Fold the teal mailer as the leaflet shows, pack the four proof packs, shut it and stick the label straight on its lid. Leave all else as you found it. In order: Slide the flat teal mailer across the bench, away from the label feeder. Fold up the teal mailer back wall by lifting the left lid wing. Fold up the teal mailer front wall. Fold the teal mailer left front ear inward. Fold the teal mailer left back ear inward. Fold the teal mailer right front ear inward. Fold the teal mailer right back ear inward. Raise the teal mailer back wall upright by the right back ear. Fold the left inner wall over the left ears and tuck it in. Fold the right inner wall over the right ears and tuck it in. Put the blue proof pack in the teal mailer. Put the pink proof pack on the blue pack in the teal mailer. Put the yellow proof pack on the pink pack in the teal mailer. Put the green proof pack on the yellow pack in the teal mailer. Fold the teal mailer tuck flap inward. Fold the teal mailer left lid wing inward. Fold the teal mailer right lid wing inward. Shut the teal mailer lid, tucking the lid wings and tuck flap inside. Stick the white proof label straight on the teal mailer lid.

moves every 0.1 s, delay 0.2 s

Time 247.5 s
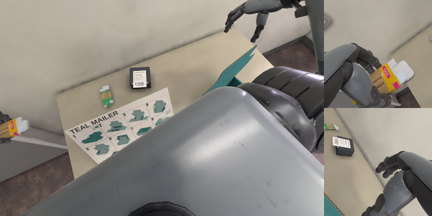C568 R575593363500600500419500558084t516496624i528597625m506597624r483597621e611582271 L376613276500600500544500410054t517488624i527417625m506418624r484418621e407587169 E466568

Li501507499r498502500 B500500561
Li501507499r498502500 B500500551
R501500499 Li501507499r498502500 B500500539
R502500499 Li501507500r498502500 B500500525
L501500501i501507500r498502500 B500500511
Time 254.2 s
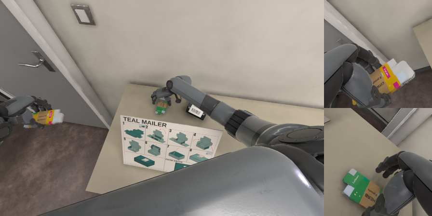C559 R504684373500600500403500524084t516496624i528597625m506597624r483597621e569607298 L394615310500600500515500401054t517488624i527418625m506418624r484418621e391589198 E483559

R500501500 Li501507500r498502500
R500503499 Li501507500r498502500
R500505499500501500500 Li501507500r498502500
R501505498 Li501507499r498502500
R501505499500501500500 Li501507499r498502500
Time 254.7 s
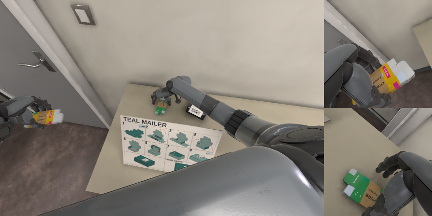C559 R504685373500600500403500524084t516496624i528597625m506597624r483597621e569608298 L394615309500600500515500401054t517488624i527417625m506418624r484418621e391589198 E483559

R500506500 Li501507499r498502500
R500506500 Li501507500r498502500
R500505500 Li501507500r498502500
R500505500 Li501507500r498502500
R500505500 Li501507500r498502500
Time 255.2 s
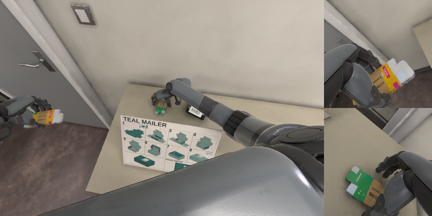C559 R504688372500600500403500525084t516496624i528597625m506597624r483597621e568608297 L394615309500600500515500401054t517488624i527417625m506418624r484418621e391589198 E483559

R500506500 Li501507500r498502500
R500506500 Li501507500r498502500
R500505500 Li501507499r498502500
R500505499 Li501507499r498502500
R500506499 Li501507499m500503500r498502500
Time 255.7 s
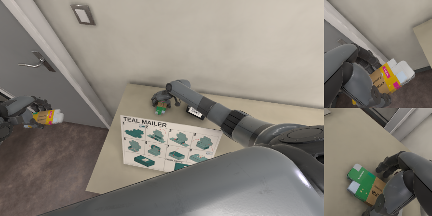C559 R504691373500600500403500525084t516496624i528597625m506597624r483597621e566608298 L394615310500600500515500401054t517488624i527417625m506418624r484418621e391589198 E483559

R501500500 Li501507500r498502500
Li501507500r498502500
Rm500501500 Li501507500r498502500
R500500500 Li501508500r498502500
Li501508500r498502500
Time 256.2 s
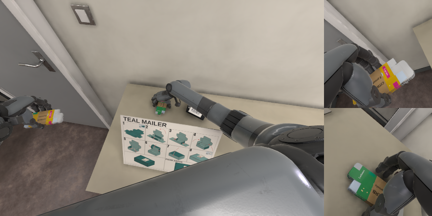C559 R504692373500600500403500525084t516496624i528597625m506597624r483597621e565608298 L394615310500600500515500401054t517488624i527417625m506417625r484418621e391589198 E483559

Li501508500r498502500
Li501508499r498502500
Rm500500501 Li501508499r498502500
R500501500 Li501507499r498502500
Li501507500r498502500
Li501507500r498502500
